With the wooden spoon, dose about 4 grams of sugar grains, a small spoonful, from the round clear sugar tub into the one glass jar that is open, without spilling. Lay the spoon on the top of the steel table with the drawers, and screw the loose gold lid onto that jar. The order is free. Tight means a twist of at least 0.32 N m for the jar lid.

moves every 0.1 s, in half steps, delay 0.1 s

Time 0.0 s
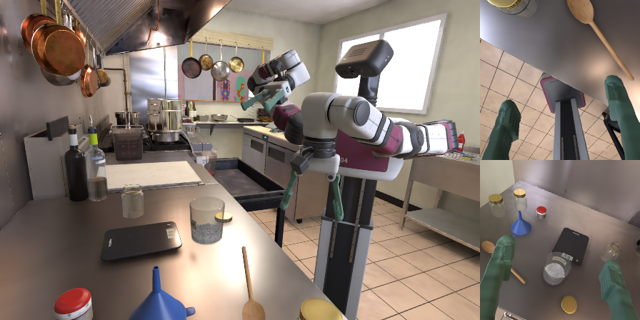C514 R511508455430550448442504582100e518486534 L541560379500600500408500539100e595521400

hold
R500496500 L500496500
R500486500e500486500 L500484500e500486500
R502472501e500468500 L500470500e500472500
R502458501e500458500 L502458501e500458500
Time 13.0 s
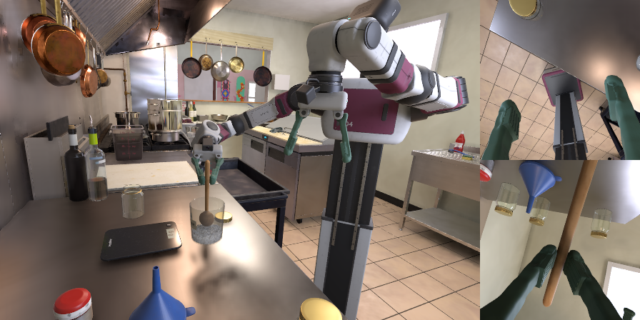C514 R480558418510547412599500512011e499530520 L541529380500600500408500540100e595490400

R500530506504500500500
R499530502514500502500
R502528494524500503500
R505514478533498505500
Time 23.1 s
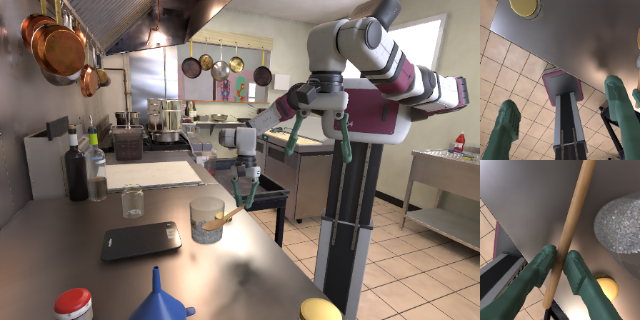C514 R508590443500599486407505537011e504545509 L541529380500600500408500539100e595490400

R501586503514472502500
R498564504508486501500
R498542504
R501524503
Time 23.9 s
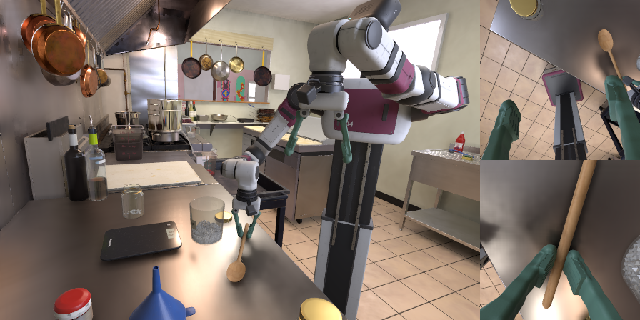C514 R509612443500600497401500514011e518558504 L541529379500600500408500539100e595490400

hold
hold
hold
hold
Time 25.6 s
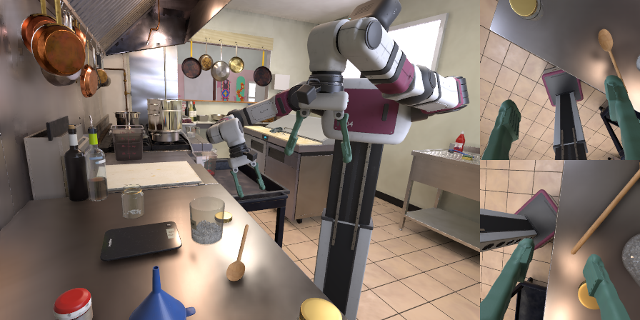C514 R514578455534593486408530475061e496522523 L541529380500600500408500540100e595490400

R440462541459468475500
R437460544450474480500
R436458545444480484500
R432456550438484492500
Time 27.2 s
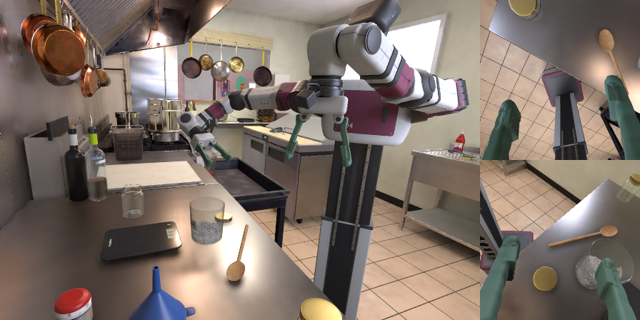C514 R485560478564558449438500422090e498504534 L541532379500600500408500539100e595492400

R501544498e502548501 L500544500e501546498
R500536500e500538500 L500536500e500538500
R499530502e497530501 L502530501e499532502
R500534500e500534500 L502532501e500534500
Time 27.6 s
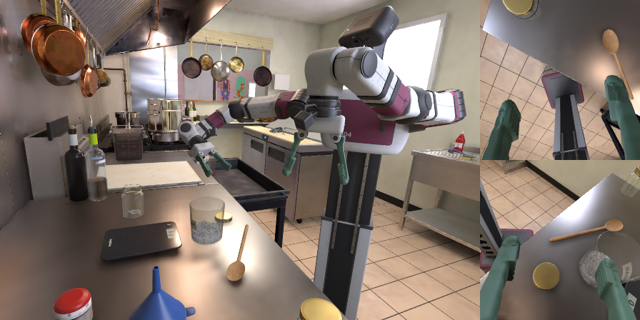C514 R485569478564558449438500422090e498514534 L541541379500600500408500539100e595501400

R502536501e500536500 L502534501e500536500
R500534500e500534500 L500534500e500534500
R500534500e500534500 L500534500e500534500
R500534500e500534500 L500534500e500534500
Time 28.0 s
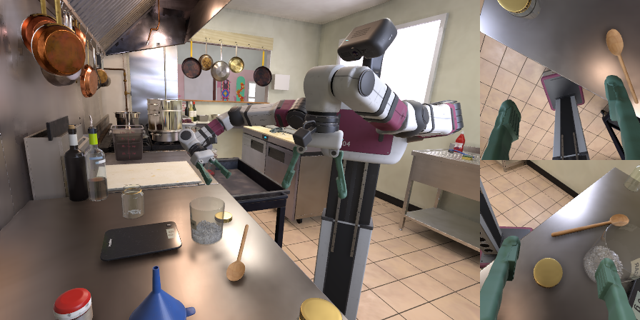C514 R485577478564558449438500422090e498522534 L541549379500600500408500539100e595509400

R500532500e500534500 L500534500e497534501
R501532498e500534500 L500532500e500532500
R503532499e500532500 L502532501e500532500
R500530500e500530500 L502530501e500532500
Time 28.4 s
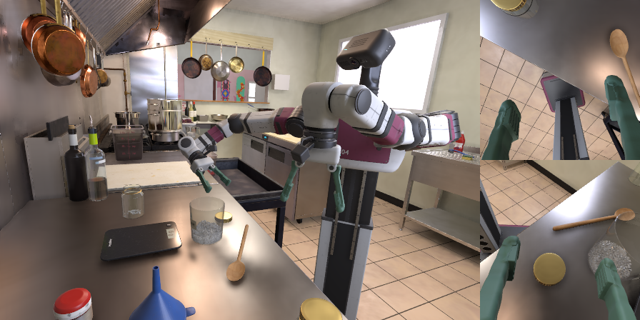C514 R485583478564558449438500422090e498529534 L541555379500600500408500539100e595516400

R500530500e500530500 L500530500e500532500
R500530500e500530500 L501530498e500530500
R500530500e500530500 L501530498e500530500
R500530500e500530500 L500530500e500532500
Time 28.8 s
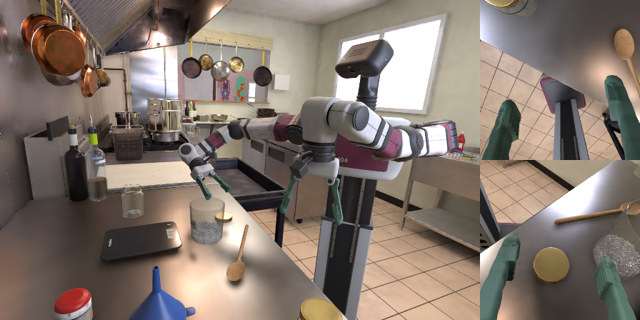C514 R485590478564558449438500422090e498536534 L541562379500600500408500539100e595523400

R502526501e498524499 L500526500e500528500
R502516501e498508499 L502516501e499516502
Re496498498
hold
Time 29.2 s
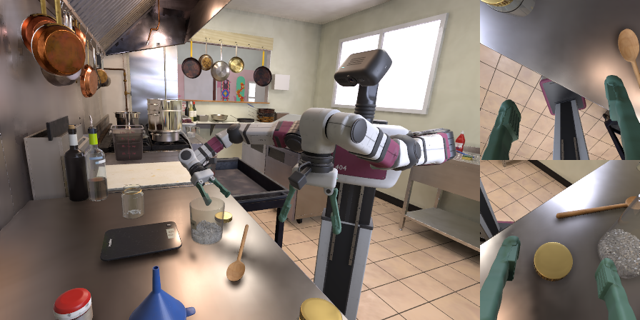C514 R485596478564558449438500421090e498541534 L541568379500600500408500540100e595529400

hold
hold
R500500500
R501504498500500500495
R504512495
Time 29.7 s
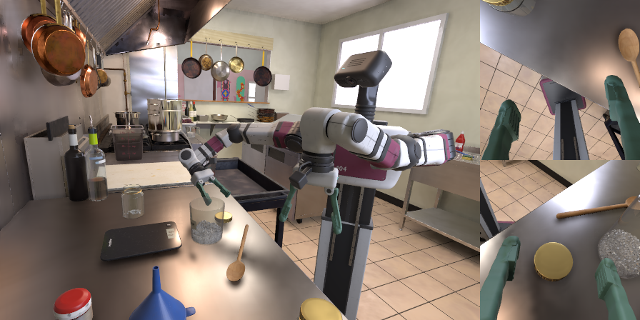C514 R485596478564558449438500421090e498540533 L541568379500600500408500539100e595529400

R509524493
R515536489
R518542488
R516542487498500499500
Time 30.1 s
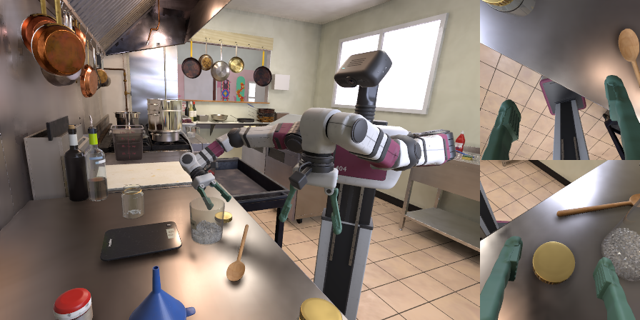C514 R487601477564557450438500421085e499547534 L541568379500600500408500539100e595529400

R511536489
R507530492
R506522496
R504514500
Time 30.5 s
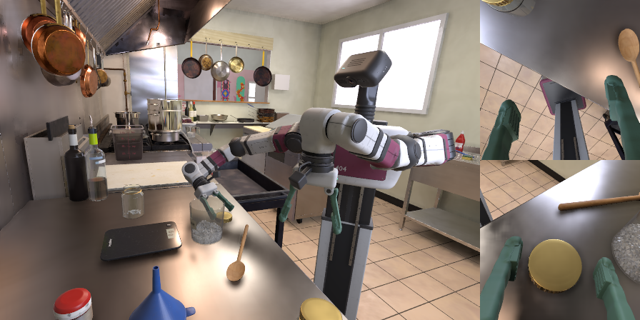C514 R489608474565557449438500421085e501556533 L541568379500600500408500539100e595529400

R502508501 L500500500
hold
hold
R501500498502500501465
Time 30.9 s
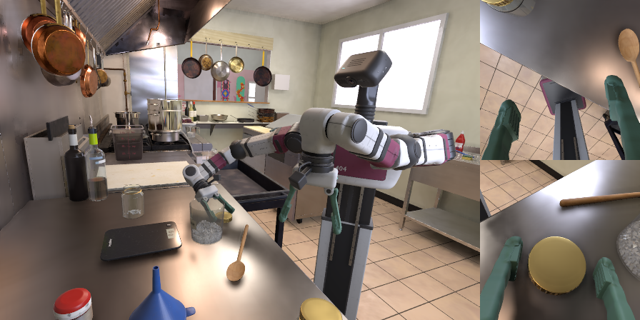C514 R490611474565557449438500421085e501558533 L541568379500600500408500539100e595528400

hold
hold
hold
hold
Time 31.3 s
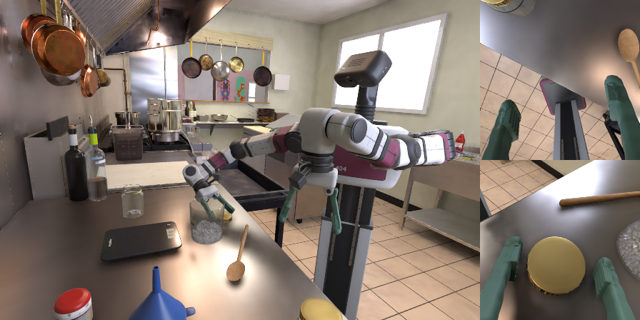C514 R490611474565557449438500421085e501558533 L541568379500600500408500539100e595528400

hold
hold
hold
hold
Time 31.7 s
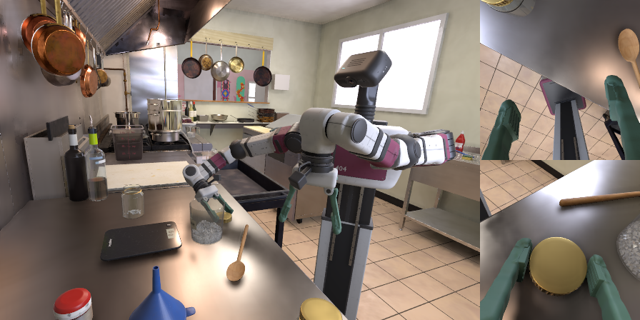C514 R490611474565557449438500421065e501558533 L541568379500600500408500539100e595528400

hold
R500498500
R500490500
R499480502
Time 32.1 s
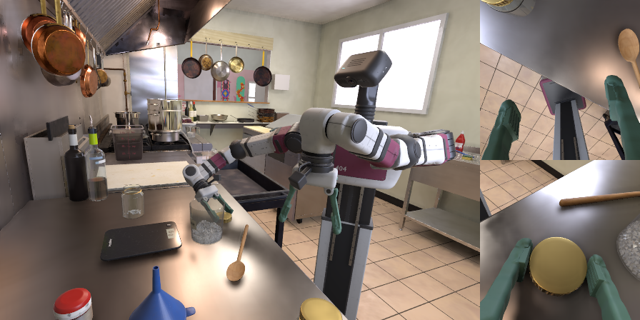C514 R490611474564557449438500421065e501558533 L541568379500600500408500539100e595528400

R499462502500502500500
R496444500499506497500
R476434501499518491500
R452432502502530486500
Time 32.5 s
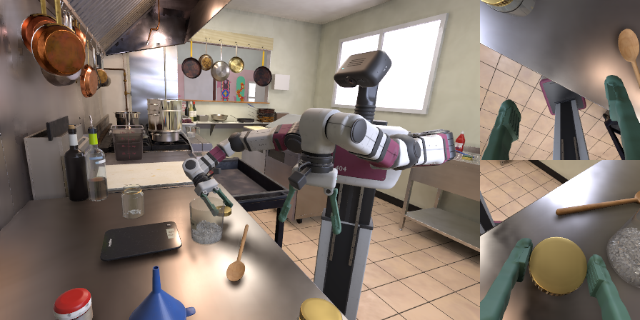C514 R489603474564557448437501423065e500548534 L541568379500600500408500539100e595528400

R423440503505542487500
R398452506508552490500
R386460510509560493500
R381464512507562494500
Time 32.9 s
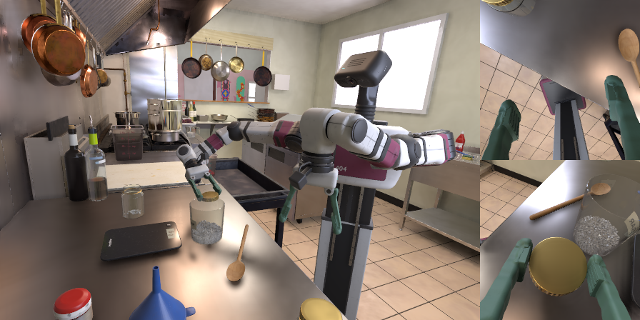C514 R474590475551555434417510445065e498537533 L541568379500600500408500539100e595528400

R380464518506564496500
R383462524503564497500
R384460526504562502500
R384460526505562504500
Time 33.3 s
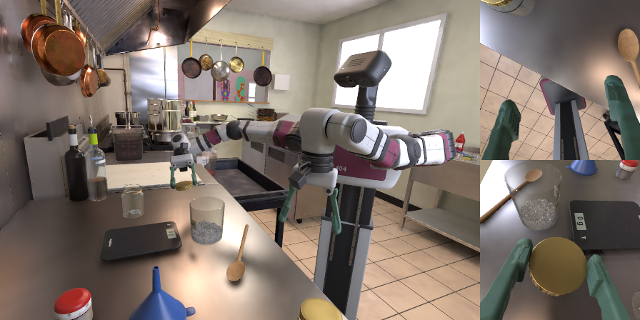C514 R451583479523557421403515482065e497537532 L541568379500600500408500539100e595528400

R381468523507564509500
R380476514509564515500
R388492500507562516500
R399508487504556517500
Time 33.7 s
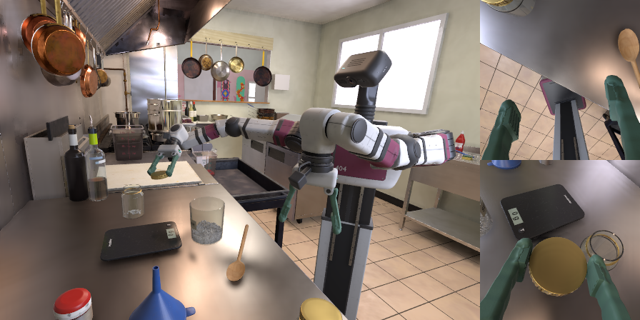C514 R424574484479561424406509533065e496532530 L541568379500600500408500539100e595528400

R425512483500542515500
R455510484497526512500
R480508492500514506500
hold
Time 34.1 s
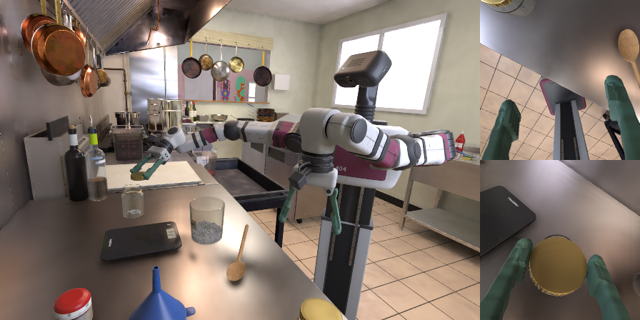C514 R408576481451558435420500560065e494537528 L541568379500600500408500539100e595528400

hold
hold
R497500492499498502500
R491504485
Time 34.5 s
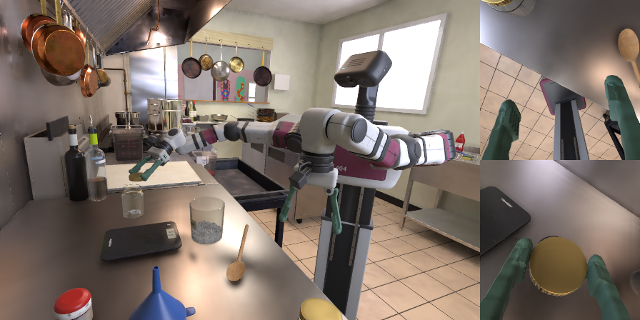C514 R407577481449558436422499562065e494537528 L541568379500600500408500539100e595528400

R486510477498500499500
R483516472
R487518478
R494518487
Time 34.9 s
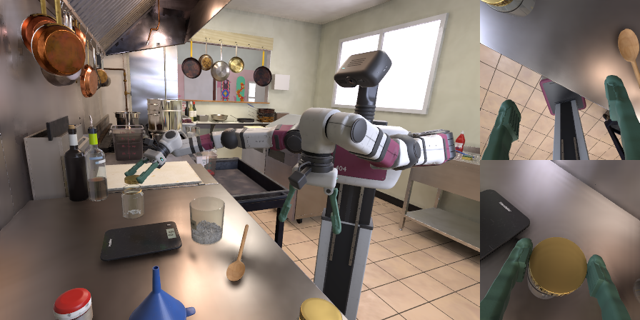C514 R404579476449557435421500562065e492546521 L541568379500600500408500539100e595528400

R498516495
R500514500
R502514501
R502514501
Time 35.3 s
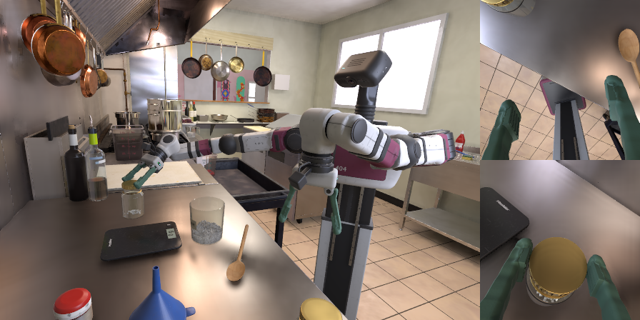C514 R403583474449557435421500562065e491550517 L541568379500600500408500539100e595528400

R500514500
R498508499
hold
hold
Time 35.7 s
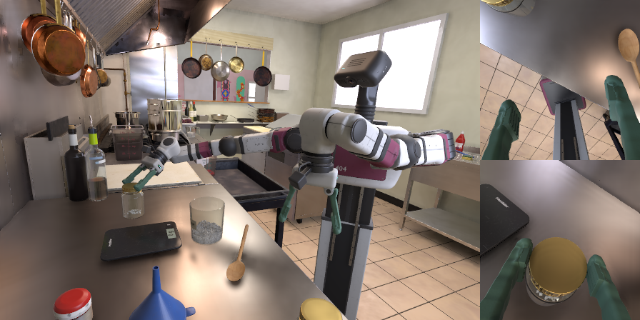C514 R403585474449557435421500562065e491551517 L541568379500600500408500539100e595528400

hold
R500502500500500500520 L500500500500498500490
L499496497503488503500
R499500502500500500535 L500492496510476506500
